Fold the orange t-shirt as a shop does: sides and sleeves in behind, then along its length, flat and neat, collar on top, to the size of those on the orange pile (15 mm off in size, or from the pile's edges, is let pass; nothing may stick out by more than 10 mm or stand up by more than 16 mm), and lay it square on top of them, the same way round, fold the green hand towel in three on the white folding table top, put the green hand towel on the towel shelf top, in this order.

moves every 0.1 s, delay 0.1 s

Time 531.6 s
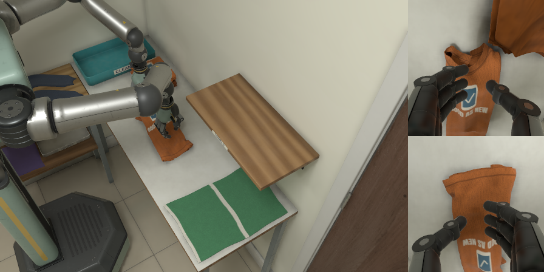C552 R471826508505600497414503450024t500478644i523519646m500519646r477520646e461715446 L441825560502600501586498550025t500523644i523481646m500481646r477481646e384712586

R505502503t500499501i500502500m500502500r500501500 L502502507500499500500t500500501i500498501m500498501r500498501
R504503502r500501500 L502502507
R504503502500499501500 L502502506500499500500i500499500r500499500
R504503502 L502502505
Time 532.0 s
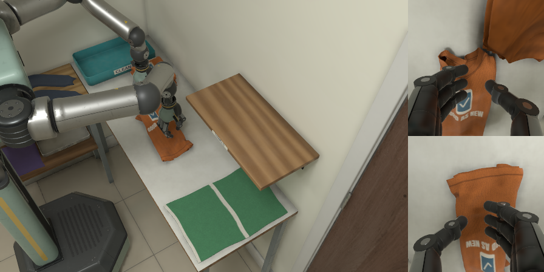C552 R474828510504600497414502449025t500478645i523521646m500521646r477520647e460716449 L442827564502600501586498551026t500523645i523479647m500479647r477479647e384712586

R504503502 L502503505499500501500
R504504501499500500500 L502504505
R504505500 L502505505
R504505500 L502506504
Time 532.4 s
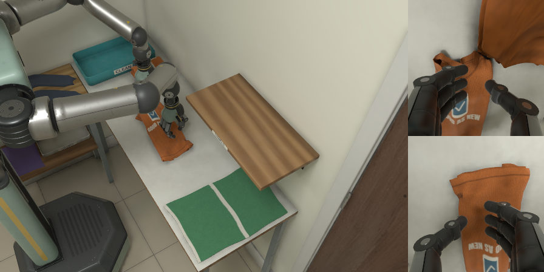C552 R476830511504600496414501448026t500478645i523521646m500521646r477521647e459718451 L444829566501600500586499552026t500523645i523479647m500479647r477479647e384714586

R503505500 L502505504
R503505500 L502505503
R503505500 L501505503
R503505500500500501500 L501505502500500501500
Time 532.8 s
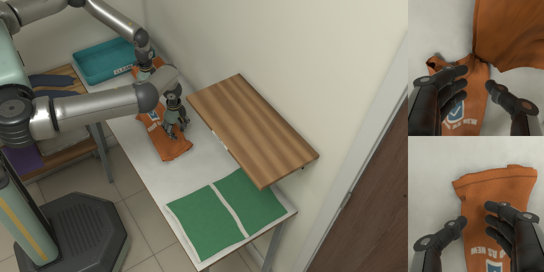C552 R478832511504600496414501448026t500478645i523521646m500521646r477521647e458720453 L445831568501600500586499551026t500523645i523479647m500479647r477479647e385716585

R503505499 L501504502
R502504499 L501504502
R501503499 L501503502
L500501500
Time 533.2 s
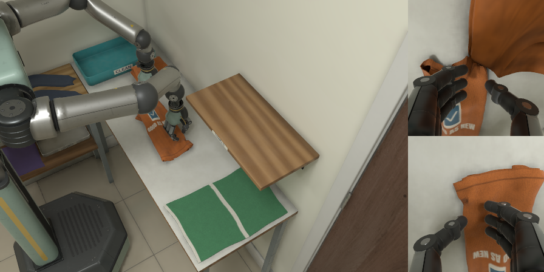C552 R479835511502600496414500448026t500478645i523521646m500521646r477521647e457722454 L446834569500600500586500552026t500523645i523479647m500479647r477479647e386718583

R499500499
hold
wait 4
R499498498
hold
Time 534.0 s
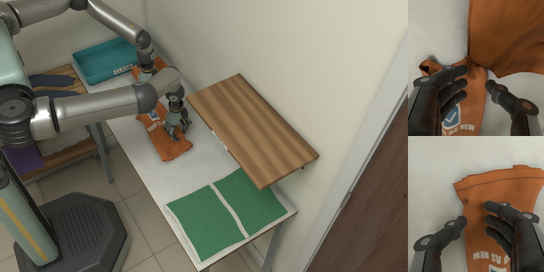C552 R479835511503600496414500448026t500478645i523521646m500521646r477521647e457722455 L446834569500600500586500552026t500523645i523479647m500479647r477479647e386718583

hold
hold
R499502499 L499502499
R499506499 L499505499
R499508499 L499508499
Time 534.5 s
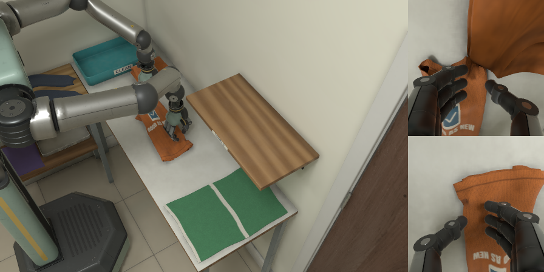C552 R479835511503600496414500448026t500478645i523521646m500521646r477521647e457722454 L446834569500600500586500552026t500523645i523479647m500479647r477479647e386718583

R499508499 L499509498
R499509499 L498509498
R499509499 L498508499
R499508499 L498507499
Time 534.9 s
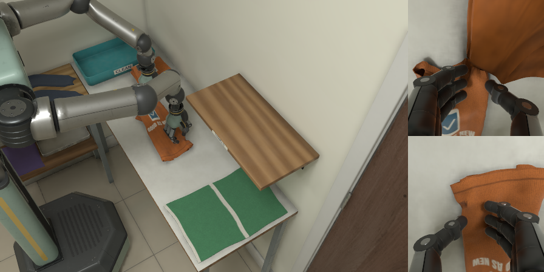C552 R479839511503600495414500448026t500478645i523521646m500521646r477521647e456725456 L446839569500600500586500552026t500523645i523479647m500479647r477479647e387721582

R499506499 L498506498
R499503499
hold
hold
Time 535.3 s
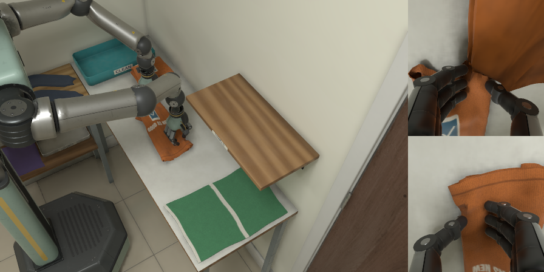C552 R479842511503600496414500448026t500478645i523521646m500521646r477521647e455727456 L446841568500600500586500552026t500523645i523479647m500479647r477479646e387723581

hold
R499500498 L499500500
R499501498 L499502500
R499501499 L499502499
L499502499
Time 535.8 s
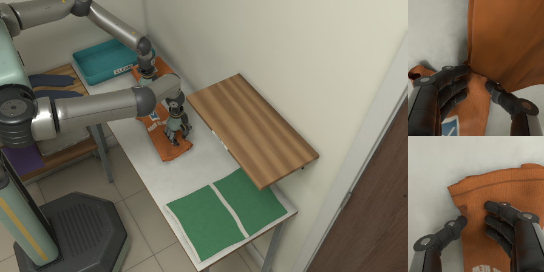C552 R479843511503600496414500448026t500478645i523521646m500521646r477521647e455727456 L446842569500600500586500552026t500523645i523479647m500479647r477479646e387723581

R499501499 L499502499
hold
R499501499
L499502500r500499501
hold
Rm500500501 Lt500499500
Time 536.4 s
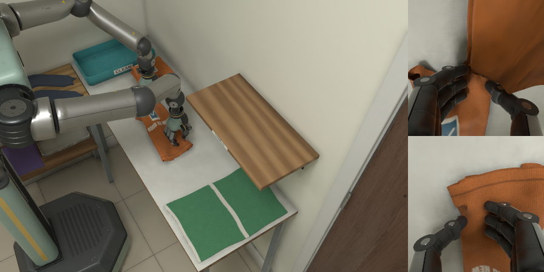C552 R479843511502600496414500448026t500478645i523521646m500521646r477520646e455728457 L446842569500600500586500552026t500523645i523479647m500479647r477479646e387724581

L499502499
hold
R499501499t500502500i500499500m500499500r500499500 L498502499t500498500i500502500m500502500r500501501
R496501497t500505500i500496500m500495500r500496500 L495502497t500495500i500505500m500505500r500505500
R493501495 L493502495m500505500
R494501495t500505500i500496500m500495500r500497501 L493502496t500495500i500505500m500505500r500504500
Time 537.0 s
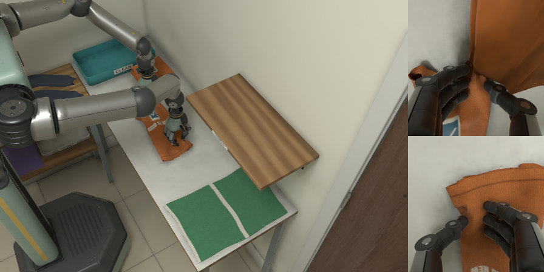C552 R478843510502600496414500448020t500480645i523519646m500517646r477517646e455728456 L445842568500600500586500552020t500520645i523482647m500483646r477483646e387724581

R495501496t500505500i500496500m500496500r500498501 L494501496t500495500i500505500m500504500r500503501
R496501497t500505500i500496500m500496500r500498501 Lt500495500i500505500m500504500r500503501
Rt500505500i500496501m500496501r500498502 L496502498t500495500i500505500m500504501r500502501
R498501498t500506500i500496501m500496501r500498502 Lt500495500i500505500m500504501r500503501
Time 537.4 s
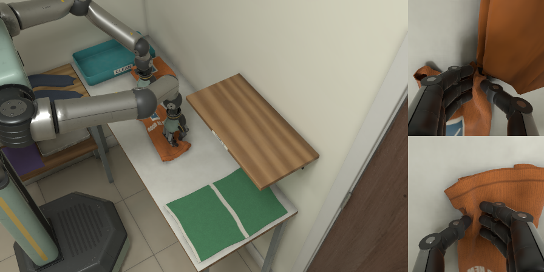C552 R477843509503600496414500448010t500484645i523514646m500512646r477511645e456727454 L443842567500600500586500551009t500515645i523488647m500488646r477489646e386724582

R498502498t500506499i500496500m500495500r500497501 Lt500495500i500505500m500504500r500503501
Rt500507500i500494500m500494500r500496501 Lt500494500i500505500m500505500r500503501
Rt500502499m500494499r500496500 Lt500493500i500505500m500505500r500504501
R500502499i500495500m500493499r500495500 Lt500498499i500506500m500506500r500505500
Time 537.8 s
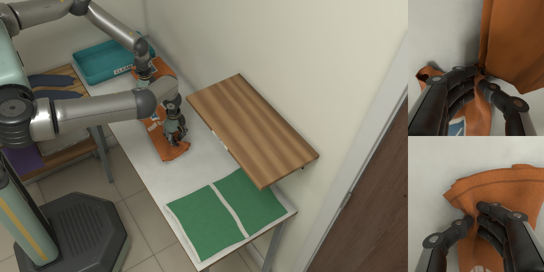C552 R476843509503600496414500448003t500488646i523509647m500508648r477507647e456727454 L443842567500600500586500551004t500512646i523493647m500491647r477492647e386724582

Ri500494500m500493499r500495500 Li500506500m500501500r500506500
Ri500494499m500493499r500495500 L499503499r500506499
Rt500503499i500499499m500498499r500500499 L499502500t500492497i500501499m500504498r500502499
R500502500t500508497i500498498m500495498r500498499 Lt500487496i500503498m500507498r500503498
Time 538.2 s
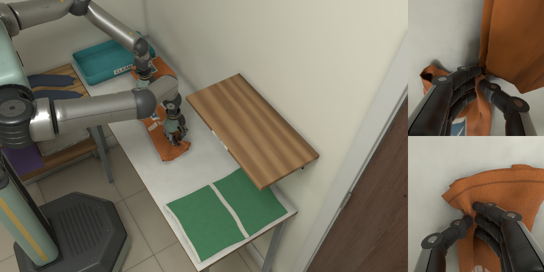C552 R476843509502600496414500448002t500486646i523503647m500505648r477503647e456727454 L443842567500600500586500551004t500513646i523498647m500492647r477496647e386723582

Rt500513495i500496498m500493497r500496498 Lt500483493i500505497m500509497r500505497
Rt500516494i500494498m500491496r500494498 Lt500483493i500505497m500510496r500506497
R499501499t500515494i500495498
hold
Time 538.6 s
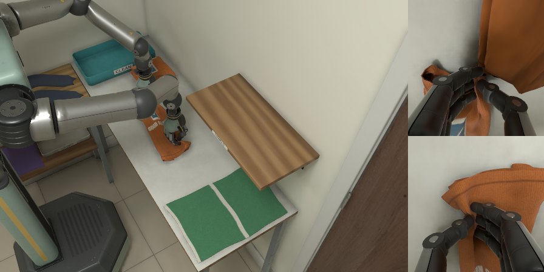C552 R476843509503600496414500448000t500488645i523500645m500506648r477501645e456727454 L443842567500600500586500551002t500510646i523502644m500491648r477496646e386723582

hold
hold
R499495498 L498496499
R498490498 L497491498
R498486498m500489496 L498486498
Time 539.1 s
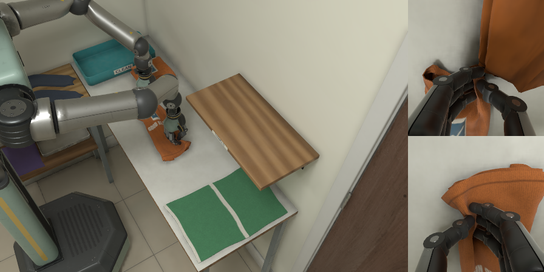C552 R476842509503600496414500448000t500490645i523499644m500507648r477499645e456727454 L443841567500600500586500551001t500509646i523503644m500490648r477496646e386723583

R497482498i500499500 L498482497
R497480497501500500500i500499500 L496481496
R496481496501500501500t500512494i500499500m500487495r500497499 L496481496
R497480496 L495480496
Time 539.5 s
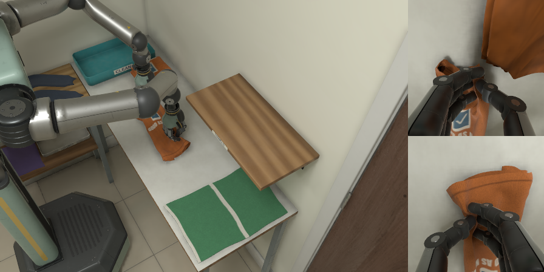C552 R475835508503600496414500448000t500491645i523498644m500508648r477499645e459722450 L442834566500600500586500552001t500509645i523503644m500490648r477497646e384719585

R496480495 L495479495
R494479494i500499500 L493479494
R492479493501500500500 L491479493
R490478492 L490478492
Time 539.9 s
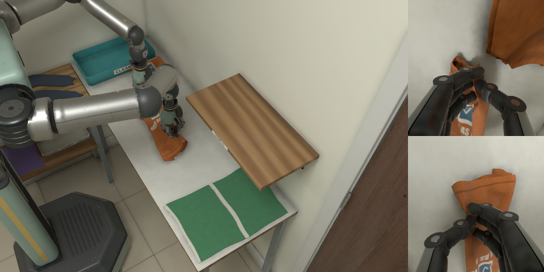C552 R474827507502600496414500448000t500491645i523497644m500508648r477498645e461717446 L440826564500600500586500552001t500508645i523503644m500490648r477497646e382713588

R489479490 L489478491
R488478490500500501500 L488478489
R487478490 L486479490
R486478490 L486478489e495486503
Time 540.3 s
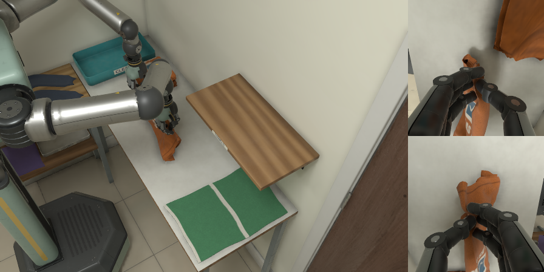C552 R469817503502600498414500448000t500491645i523496644m500508649r477498645e463711439 L435816560500600500586500551001t500508645i523503644m500489648r477497646e379708591

R485477489 L485477489e494484503
R486477489501500501500e501485489 L486477489
R487477489e500478491 L486477489499500501500
R486477489500500501500e499476493 L487476489
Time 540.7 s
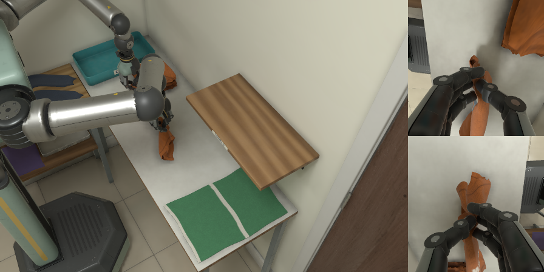C552 R464808499501600498414500448000t500491645i523496644m500508649r477498645e464705433 L429808556500600500586500551001t500508645i523503644m500489648r477497646e375701593

R485478489e499481492 L486478489
R486477490500500502500e498480492 L486477489499500501500
R486477489e497478492 L486477489499500502500
R485478488e497481492 L485477489
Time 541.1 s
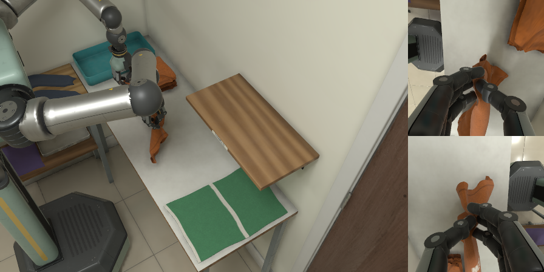C552 R457797494499600499414499449000t500491645i523496644m500508649r477498645e463695428 L423796552499600499586501552001t500508645i523503644m500489648r477497646e372695595

R485478489499500501500 L486477488e495485500
R485479489 L485479489499500501500e495480497
R485480489500500502500e496484491 L485480489e495481497
R485480489e494479492 L486480489
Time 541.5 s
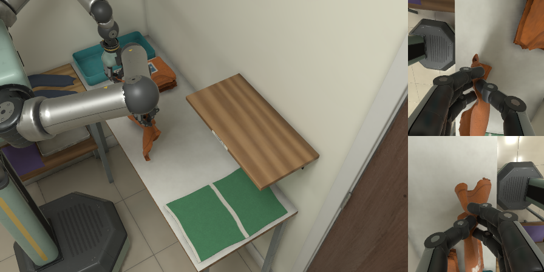C552 R451788490498600498414498448000t500491644i523496644m500508649r477498645e462688424 L416787547498600499586503552001t500508645i523503644m500489648r477497646e369688595

R485480489499500501500e494480494 L486480489499500501500
R485483490499500501500 L485482490e495485497
R486484491 L486483490500500501500e496480494
R486484490499500501500 L487484489500500501500e496483495
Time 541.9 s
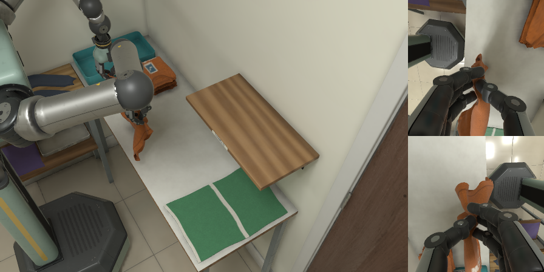C552 R445780485497600498414496449000t500491644i523496644m500508649r477498645e460680420 L410779543497600498586504552001t500508645i523503644m500489648r477497646e366681594

R486485489 L486484489499500502500
R487486491500500501500e494486493 L487485490
R487487492500500501500e492482495 L488487492
R488488492499500501500e494487495 L488488492499500501500
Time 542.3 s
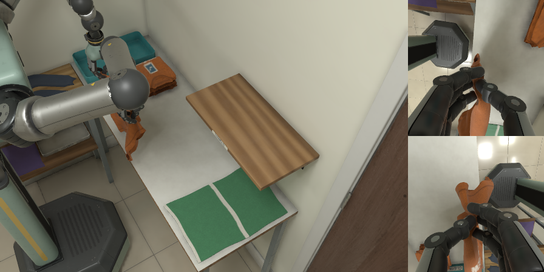C552 R439774481496600497414495449000t500491644i523496644m500508649r477498645e458675416 L405773539495600498585506552001t500508645i523503644m500489648r477497646e363675593

R489489492e496492495 L488489492
R490490493 L490490493
R491491494500500501500 L491491494
R494495496 L494495496
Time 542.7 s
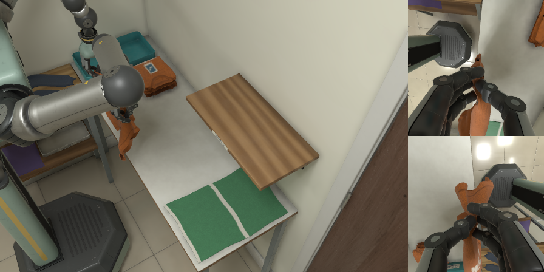C552 R435769478495600496414494449000t500491644i523496644m500508649r477498645e455670414 L400768536494600497585506552001t500508645i523503644m500489648r477497646e361673593

hold
hold
hold
hold
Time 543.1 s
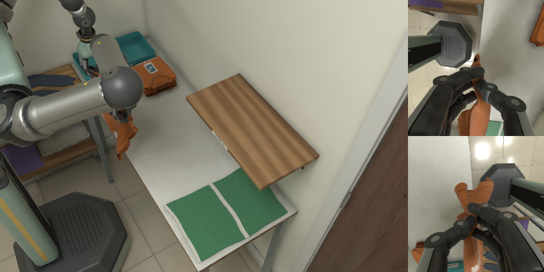C552 R434769478494600496414493449000t500491644i523496644m500508649r477498645e455670413 L399768535494600497585507552001t500508645i523503644m500489648r477497646e360672593

L499499499
R498499500 L499499498
L499499498
hold
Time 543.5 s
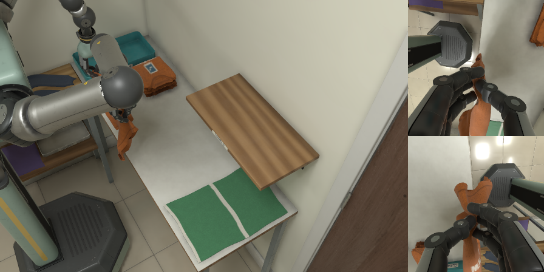C552 R434769478494600496414493449000t500491644i523496644m500508649r477498645e455670413 L399768535494600497585507552001t500508645i523503644m500489648r477497646e361672593

hold
hold
hold
hold
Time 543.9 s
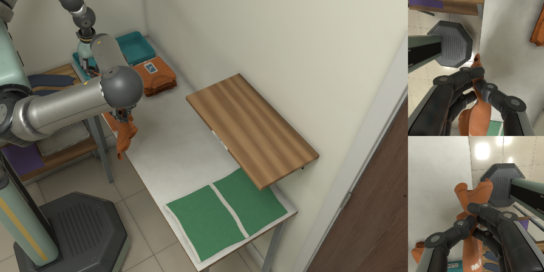C552 R434769478494600496414493449000t500491644i523496644m500508649r477498645e455670413 L400768535494600497585507552001t500508645i523503644m500489648r477497646e361672593

hold
hold
hold
hold
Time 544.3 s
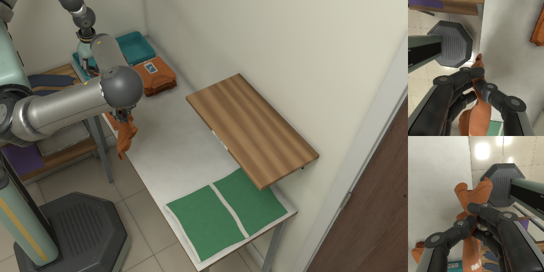C552 R434769478494600496414493449000t500491644i523496644m500508649r477498645e455670413 L399768535494600497585507552001t500508645i523503644m500489648r477497646e361672593

hold
hold
hold
hold
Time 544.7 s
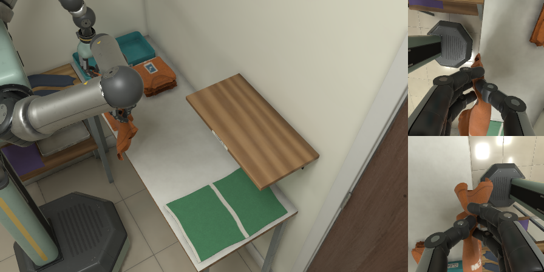C552 R434769478494600496414493449000t500491644i523496644m500508649r477498645e455670413 L399768535494600497585507552001t500508645i523503644m500489648r477497646e361672593

hold
hold
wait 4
R499505500 L499505500
R499511500 L499511500
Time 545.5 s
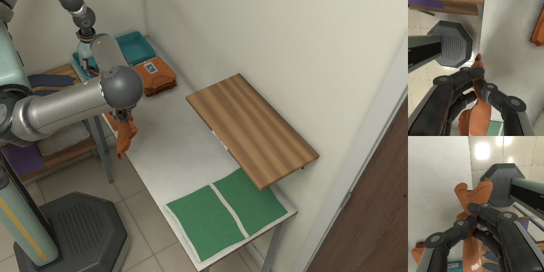C552 R434769478494600496414493449000t500491644i523496644m500508649r477498645e455670413 L400768535494600497585507552001t500508645i523503644m500489648r477497646e361672593

R499514501 L499514500
R499515501500500499500 L499515500
R498516501 L498517501
R498517500 L498518501500500499500
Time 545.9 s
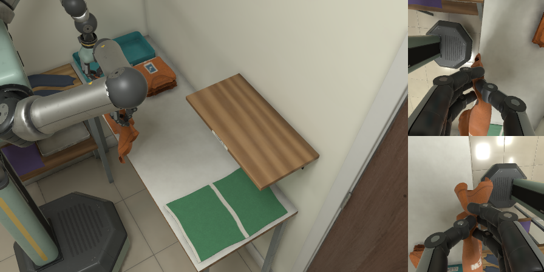C552 R434775479495600496414494449000t500491644i523496644m500508649r477498645e457673415 L399774535494600497585507552001t500508645i523503644m500489649r477497646e363676594

R499517501501500499500 L499517501
R499518501 L499518501501500499500e507508499
R499518501 L499518501
R500518501e503509509 L500518501501500499500
